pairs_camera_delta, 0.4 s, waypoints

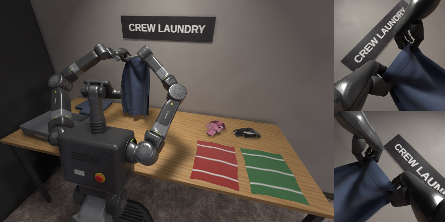R -152 -349 1078, 6 34 94, -24 -91 35, 0, tips 16 48 120, 18 62 126, 3 59 125, -13 54 122, -28 55 109. L -281 -362 1104, 19 36 91, -56 81 -20, 1, tips 18 -46 121, 23 -63 126, 4 -60 125, -13 -55 121, -27 -57 109. Base. Camera 733, 2 -87 -50

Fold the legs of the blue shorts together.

R: position x=+1 y=-1 z=+0 rotation rx=+0.0 ry=+0.1 rz=+0.1 thumb thumb_x=+4 thumb_y=+21 thumb_z=-12 index index_x=+2 index_y=-21 index_z=-8 middle middle_x=+1 middle_y=-9 middle_z=-4 ring ring_x=+0 ring_y=-1 ring_z=+0 little little_x=+0 little_y=+0 little_z=+0 | L: position x=-1 y=+0 z=+0 rotation rx=+0.0 ry=-0.1 rz=+0.0 grip=-1 thumb thumb_x=+1 thumb_y=-23 thumb_z=-13 index index_x=-3 index_y=+22 index_z=-9 middle middle_x=+1 middle_y=+8 middle_z=-4 ring ring_x=+0 ring_y=+0 ring_z=+0 little little_x=+0 little_y=-1 little_z=+0 | base forward=+0 left=+0 turn_left=+0.0
